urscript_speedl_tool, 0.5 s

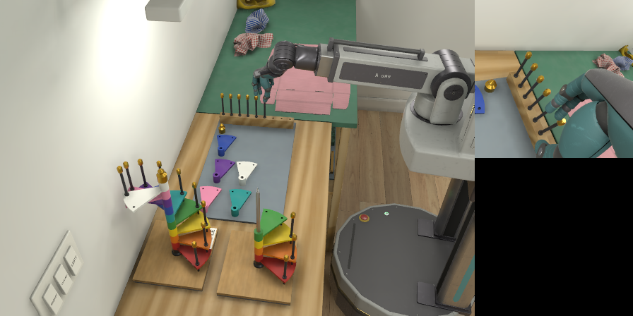R 46 954 1386, -3 100 -5, -43 3 90, 36, tips 15 22 122, 24 73 123, 6 73 123, -8 31 78, -18 32 70. Base. Camera 1966, -3 67 74, 100 4 0

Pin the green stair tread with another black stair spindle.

speedl(in_tool([-0.069, 0.090, 0.040, -0.01, -0.07, 0.37]), a=5)
rq_move(157)
set_thumb([0.000, 0.000, 0.000])
set_index([0.000, 0.000, 0.000])
set_middle([0.000, 0.000, 0.000])
set_ring([0.000, 0.000, 0.000])
set_little([0.000, 0.000, 0.000])
set_base([0.000, 0.000, 0.000])
